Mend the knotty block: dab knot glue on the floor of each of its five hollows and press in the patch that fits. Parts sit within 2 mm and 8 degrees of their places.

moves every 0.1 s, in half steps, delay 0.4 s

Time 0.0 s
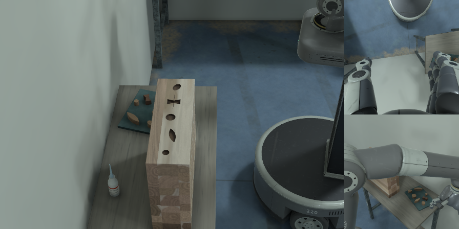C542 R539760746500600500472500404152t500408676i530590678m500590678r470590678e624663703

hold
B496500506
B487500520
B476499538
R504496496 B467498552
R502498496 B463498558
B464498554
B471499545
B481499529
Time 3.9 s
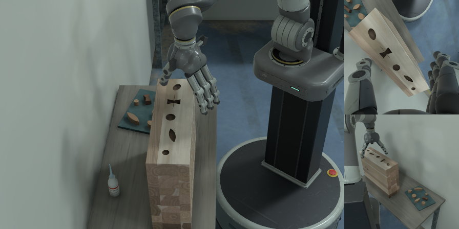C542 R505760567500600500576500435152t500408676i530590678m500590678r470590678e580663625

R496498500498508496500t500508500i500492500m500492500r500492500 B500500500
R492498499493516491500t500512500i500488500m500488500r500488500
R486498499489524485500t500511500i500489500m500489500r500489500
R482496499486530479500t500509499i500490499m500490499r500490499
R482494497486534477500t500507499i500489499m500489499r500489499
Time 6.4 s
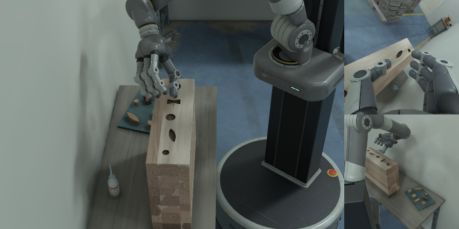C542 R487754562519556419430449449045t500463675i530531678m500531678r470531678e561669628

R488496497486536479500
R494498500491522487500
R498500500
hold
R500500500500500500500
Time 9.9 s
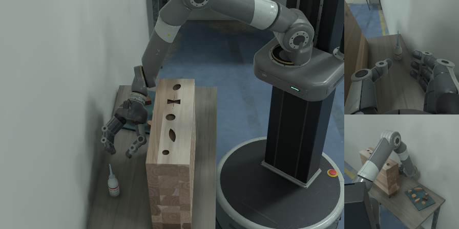C542 R446831575466548419408499538048t500463676i530535678m500535678r470535678e516707629

hold
hold
hold
R495504488498496502500
R490512475496492502500
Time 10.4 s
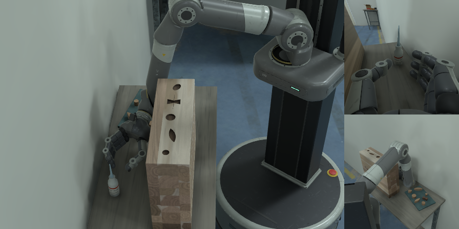C542 R445840570459528413409500542048t500463676i530535678m500535678r470535678e506727635

R487518459494488502500
R484520449492486503500
R482518445494486502500
R484516447496488500500
R489510459498492500500
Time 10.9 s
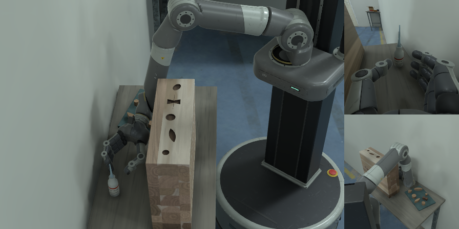C542 R443842565464525410407500537048t500463676i530535678m500535678r470535678e504733634

R494506472498496500500
R497502488
hold
hold
Rt500504500i500496500m500496500r500496500
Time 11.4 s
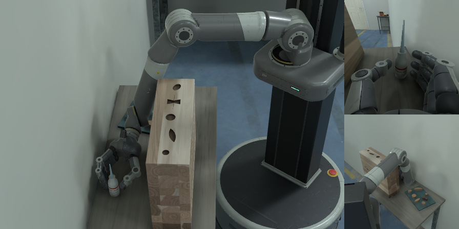C542 R440846553473521406404500528048t500463676i530535678m500535678r470535678e503743629

Rt500505500
Rt500505500i500496500m500496500r500496500
Rt500505500i500496500m500496500r500496500
Rt500505500i500496500m500496500r500496500
Rt500505500i500496500m500496500r500496500
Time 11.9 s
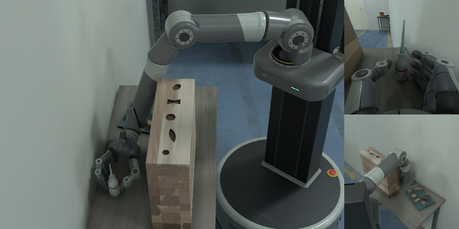C542 R440846552473521406404500528045t500465676i530533678m500533678r470533678e503744629

Rt500505500i500496500m500496500r500496500
Rt500505500i500496500m500496500r500496500
Rt500501500i500496500m500496500r500501500
Ri500496500m500501500
Rt500499499i500496500
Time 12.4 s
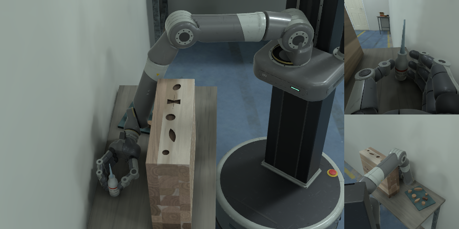C542 R440846552473521406404500528032t500472676i530527678m500527678r470527678e503744629

Ri500496500
Ri500496500
Ri500496500
Ri500496500
Rt500499500i500496500
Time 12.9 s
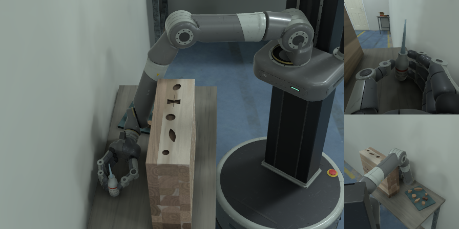C542 R440846552473521406404500528031t500472676i530521678m500527678r470528678e503744629

Ri500496500
Ri500496500
Ri500495500
Rt500505499i500499499m500498499r500498499
Rt500509498i500498499m500496499r500496499
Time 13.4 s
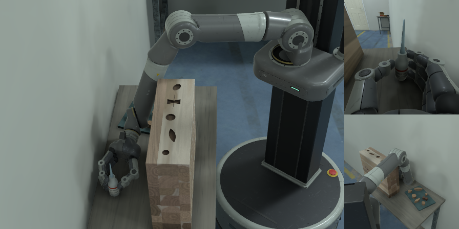C542 R440846552473521406404500528032t500471675i530515678m500527678r470528678e503744629

Rt500507499i500499499r500497500
Rt500506499i500497499r500497500
Rt500507498i500496498m500496499r500495499
Rt500508497i500495498m500495499
hold
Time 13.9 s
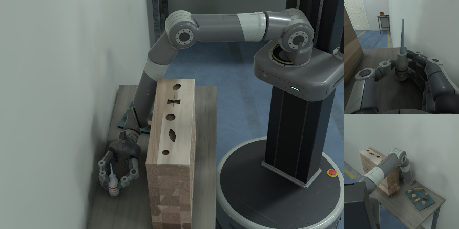C542 R440846552473521406404500528028t500474675i530514678m500525677r470527678e503744629

Rt500509497i500494498m500495499r500494498
R500496500
R502476502502498498500
R509452507501494492500
R520428526500488476500t500508498i500499500m500493499r500494499
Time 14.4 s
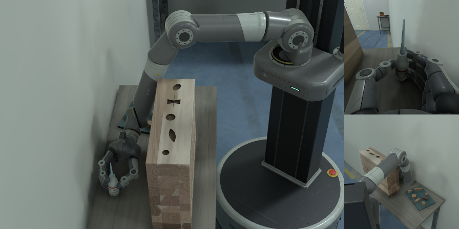C542 R440846552473521406404500528027t500474675i530514678m500525677r470527678e503744629

R527414540499484458500t500509498i500499500
R526396524496486446500t500510497i500498500m500492498r500493499
R522384498495492440500t500511496i500496499m500491497r500492498
R516378477497498438500
R515378465499500440500t500512496m500489497r500491497
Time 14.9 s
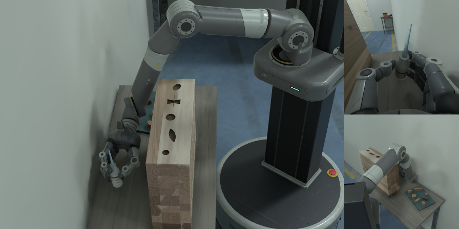C542 R443834556481524405403513523025t500476675i530510677m500525678r470525677e505734629

R513378463497502442500e543432464
R513378461497504440500
R517380461499506436500
R521384462499508434500
R525394466499510432500
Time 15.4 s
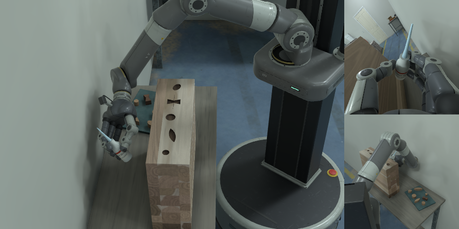C542 R449799552499527404428567519024t500477675i530509677m500524678r470525678e516708624

R529406466499510432500
R534416469499512432500
R536424471501514432500
R538432473501516432500
R540438473503516432500
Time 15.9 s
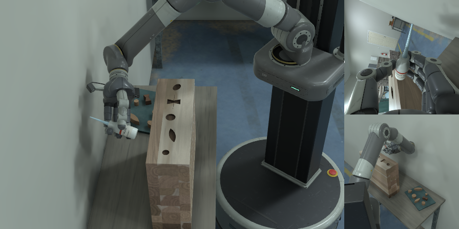C542 R455771543507525403478595523024t500477675i530509677m500524678r470525678e527695619

R542444471503516432500
R544452468503514432500
R547466462505514431500
R551478456507514431500
R554492448507514433500
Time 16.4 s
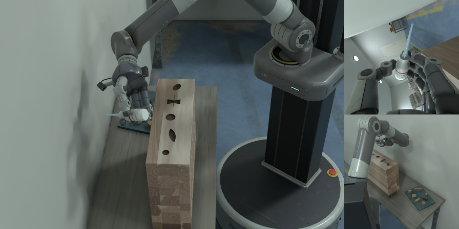C542 R466750534507521403549584522024t500477675i530509677m500524678r470525678e543682615

R556506443509512433500
R554520444509510437500
R550528446510510443500
R539526457507508457500
R526518470504504474500
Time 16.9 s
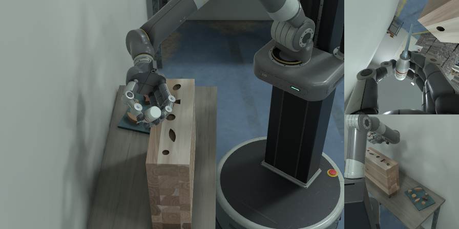C542 R479745523508522403590541517024t500477675i530509677m500524678r470525678e552677612

R513510485503502488500i500498499m500489496r500490497
R504502496502500496500
hold
hold
R497506490502500500500i500499500
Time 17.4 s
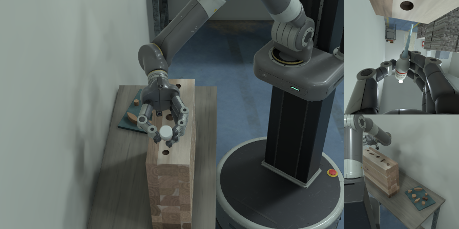C542 R490752511511524404599501511024t500477675i530509677m500524678r470525678e557676606

R496512478504500500500
R495516466506500502500
R493518462508500501500
R494516470508502501500
R494510478
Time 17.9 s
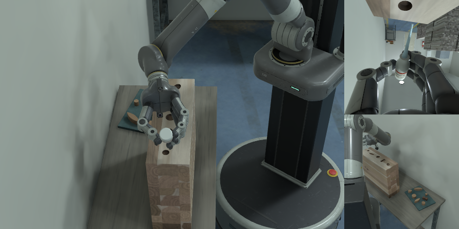C542 R489752510511525404599500511024t500477675i530509677m500524677r470524678e557677606

R497504490
R500500496502500500500
hold
hold
R499512508
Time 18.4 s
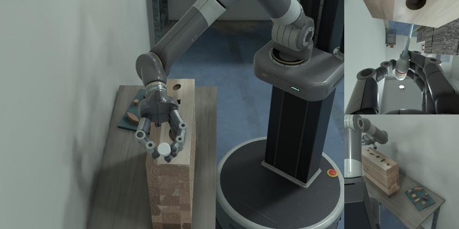C542 R488756502510530405599500511024t500477675i530509677m500524677r470524678e555680601

R497522514
R497522516
R499518514
R501512510
hold
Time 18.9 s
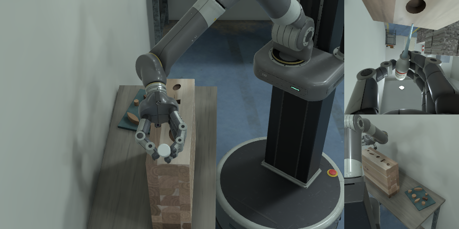C542 R488759503510531406599500511024t500477675i530509677m500524677r470524678e555680600

R502490494
R503478490
R509474509
R515478537
R519486561
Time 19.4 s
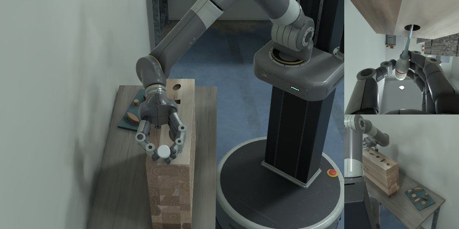C542 R488761504510531406599500511024t500477675i530509677m500524677r470524678e554681601

R520498571
R515512559t500511497i500499500m500488496
R507520544
R502524526
R499522518
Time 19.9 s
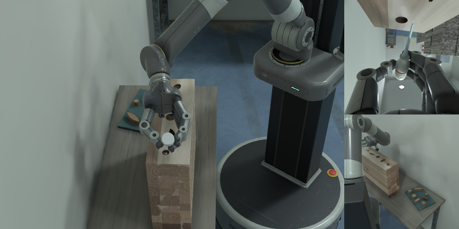C542 R492756515510531406599500510024t500477675i530509677m500524677r470524678e559675608

R499514510
hold
R501488492
R501476488
R501474512
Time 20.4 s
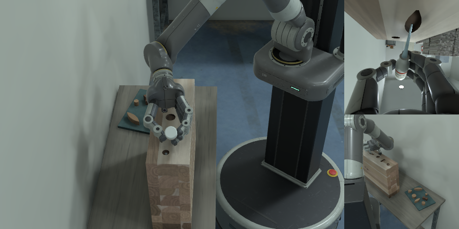C542 R492761523510531406599500511024t500476675i530509677m500524677r470524678e557675609

R497480544
R494488571
R495496583
R495510569
R498520546
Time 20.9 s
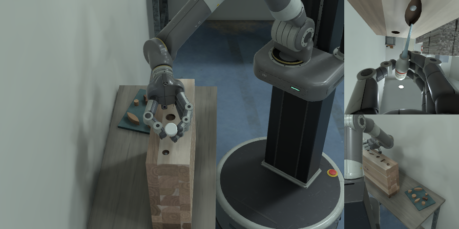C542 R492757526510531406599500511024t500476675i530509677m500524677r470524678e559673612

R498524526
R497522518
R499514512
R500508504
hold
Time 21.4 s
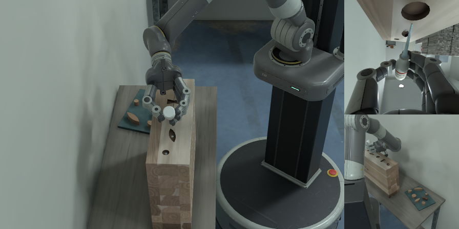C542 R491760541510531406599500511024t500476675i530509677m500524677r470524678e557672617

R500500500
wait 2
R501482488
R498464480500498502500
R477450494497486516500
R451442516496472530500
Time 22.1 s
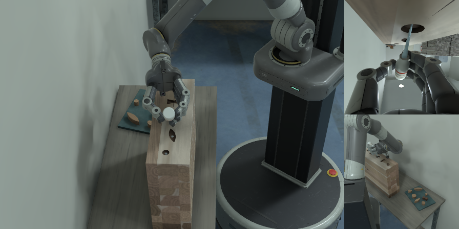C542 R491762543511531406599500511024t500476675i530509677m500524677r470524678e556673617

R429440536495460543500
R423446542494456553500i500500501
R431466536494456557500
R444488525495460559500
R457514513493464561500i500495497
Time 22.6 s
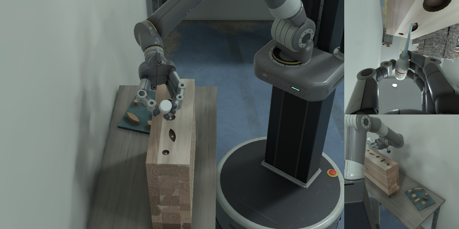C542 R484750543519532407595516525024t500476675i530509677m500524677r470524678e551675619

R466532507491466563500
R470540504491468565500
R472542504493468565500
R472542504493468565500i500499499
R472544502493468565500
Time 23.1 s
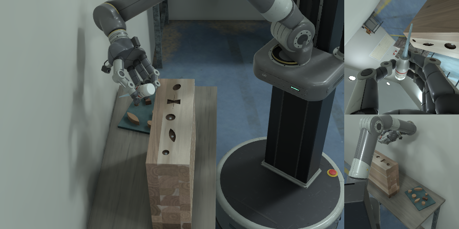C542 R469746551533543416556562555024t500476675i530508677m500524677r470524678e537684621

R472542502493470565500
R474542504493470565500
R474550506493470565500
R474562504493470565500
R478578504491468565500
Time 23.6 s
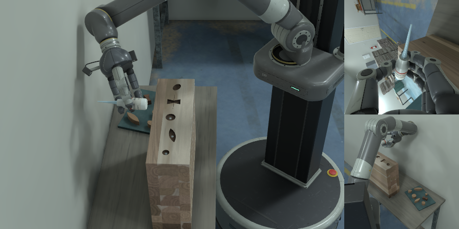C542 R460759552528557422491582556024t500476675i530508676m500524677r470524678e533688622

R478592506491468565500i500499500m500488496
R481610508491470561500
R483624507490472557500
R487630507490474553500
R489632509490476549500
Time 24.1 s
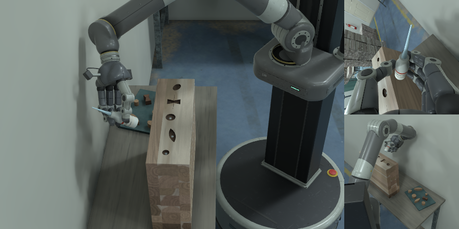C542 R453776553514563424429560537024t500476675i530508676m500524677r470524677e530690625

R489632509490478547500
R489632507490480545500
R484622499483492537500e447598540
R479608490476508530500i500500501
R476578482473524516500
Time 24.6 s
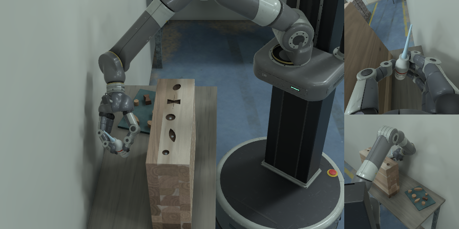C542 R449807554504560420403522512024t500476675i530508677m500524677r470524677e519702630

R478548478472534504500
R483542483484532501500i500496497m500489496
R489546489498524500500
R496532494502514500500i500498498
R500516498i500500501
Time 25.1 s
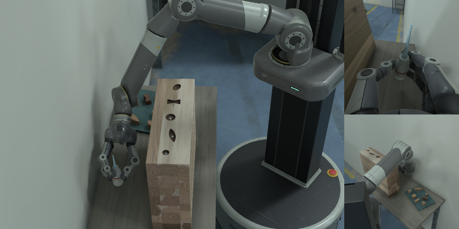C542 R443837552488545411401493509024t500476675i530508677m500524677r470524677e505728642

hold
hold
Rt500509497i500499499m500492497r500493497
Rt500503499i500500499m500497499r500498499
Rt500499500i500501500m500501500r500501500
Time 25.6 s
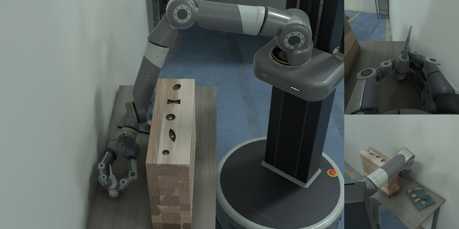C542 R440845550472539412404493527024t500476675i530507676m500523677r470524677e503738646

Rt500498500i500502500m500502500r500502500
Rt500497500i500504500m500503500r500503500
Rt500496500i500505500m500504500r500504500
Rt500488500i500519501m500511501r500511501
R500500500t500491500i500520501m500508501r500508501
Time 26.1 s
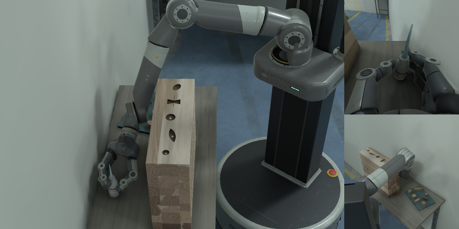C542 R440846550472539412404493527026t500475675i530508677m500525677r470525677e503738646

Ri500519501m500504501r500504501
Rm500501500r500501500
hold
hold
Ri500501500
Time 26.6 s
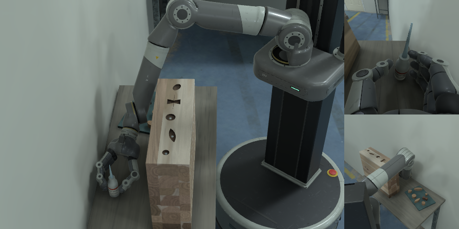C542 R440846550472539412404493527046t500464676i530529678m500534678r470534678e503738646

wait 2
R503496508494498498500
R505494518488498499500
R507490532480496498500
R511484541478494496500
R519476561488490497500
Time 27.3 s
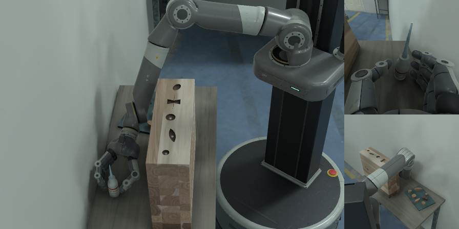C542 R440845550473538411404494527047t500464676i530534678m500534678r470535678e503738647

R524466578500484496500
R529462588510480495500
R531464592516480497500
R531466590518480499500
R531468592518482499500
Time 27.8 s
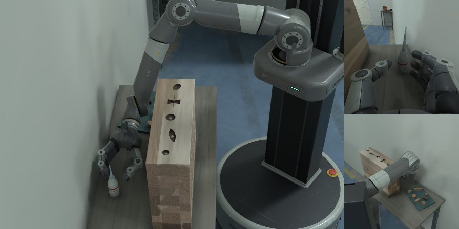C542 R444840564480528406402499520047t500464676i530534678m500534678r470535678e504738658

R532474594516484499500
R532478596516484499500
R532480596516484499500
R529480592516486499500
R529482586514486499500
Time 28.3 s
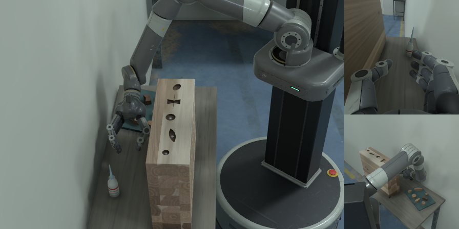C542 R453831589495543410400499505047t500464676i530534678m500535678r470535678e511720663

R526484576514488499500
R519490557510490499500
R511492537506492500500
R506496520
hold
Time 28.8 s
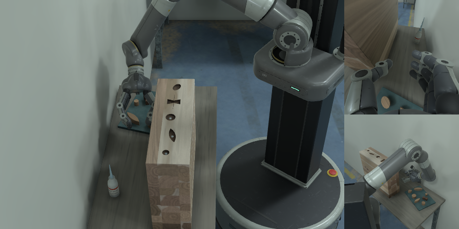C542 R462827614505555417400499493047t500464676i530534678m500535678r470535678e518710668

R500500500
hold
Rt500499500i500501500
Rt500491503i500514503m500508502r500512502
Rt500473506i500542503m500526505r500537503
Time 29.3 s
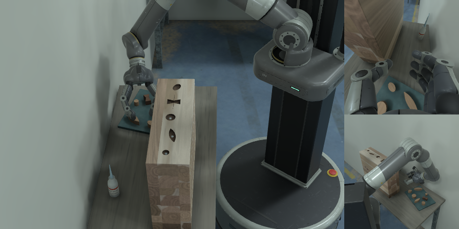C542 R463825619508557418401500490047t500464676i530534678m500535678r470535678e519708669

Rt500456504i500564494m500544503r500571490
Rt500453498i500565482m500544498r500567483
Rt500469495i500549478m500531495r500550478
Rt500483495i500524486
Rt500491496i500514490r500512491
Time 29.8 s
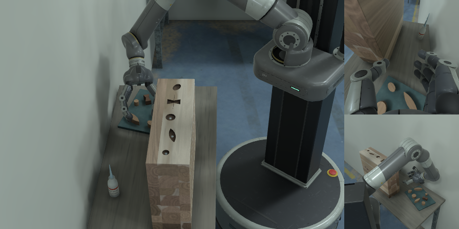C542 R463826619508557418401500490095t500441682i530574682m500560683r470572681e519709669

Rt500495498
R500500502502500500500t500502499m500496500
R505500508504496502500t500511500m500488500
R507498513504494502500t500511500r500501499
R510498523506490504500t500510499m500490499
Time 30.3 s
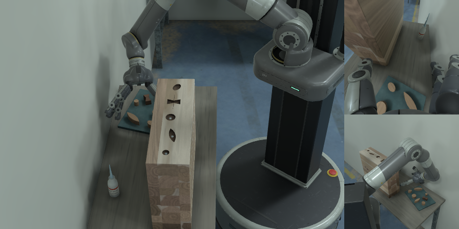C542 R463825619508557418401500490152t500408676i530623658m500590678r470623658e519709669

R512498531508486505500t500508499m500490499
R515498533510486505500t500507500m500489500
R515500533510486505500t500506500m500488500
R513500533510484505500t500507500m500488500
R509500533510484505500t500507499m500488500
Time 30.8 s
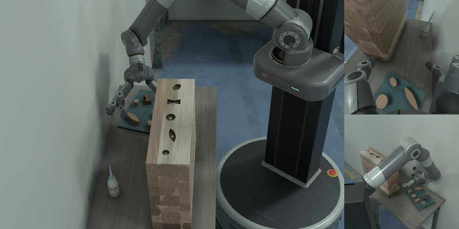C542 R465825623512561422401498484131t500421676i530625657m500576678r470625657e519707669

R506500530511484507500t500508499m500488500
R506500528513484507500t500508499m500488500
R504500528513484507500t500509500m500488500
R502502526511486507500t500509500m500488500
R500502526511486507500t500510500m500488500
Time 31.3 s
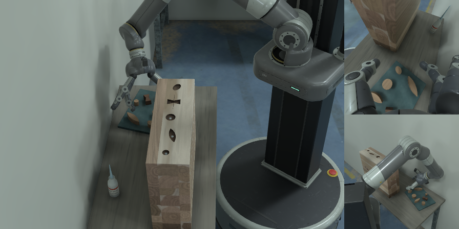C542 R469826633519570431405494468100t500432676i530625657m500556678r470625657e521704668

R500502526513484507500t500510500m500488500
R498502522513486507500t500510500m500488500
R494504521511486509500t500512500m500488500
R494504521511486509500t500512500m500495500
R492504521511486509500t500512500m500495500
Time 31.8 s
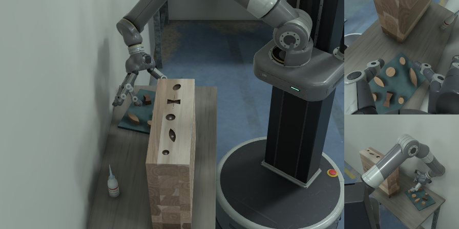C542 R469826640522577440411492456073t500443676i530625657m500539678r470625657e522703667

R489504519511486509500t500512500m500497500
R489506517511486509500t500512500
R487506517513486509500t500512500
R485504517513486509500t500505498i500499501m500490497r500498502
R485504515511486511500t500502500i500500499m500499500r500499500
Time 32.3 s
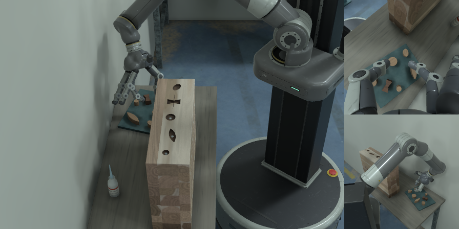C542 R467827646523585452418490443044t500459676i530625657m500527678r470625657e522701664

R487506515511488511500t500504499i500499500m500495499r500499501
R487506517511488509500t500511497i500496503m500487495r500496504
R485506515511486509500t500500501i500501499m500502500r500501499
R485506515511486511500t500500501i500502499m500507502
R487506515511486511500t500497502
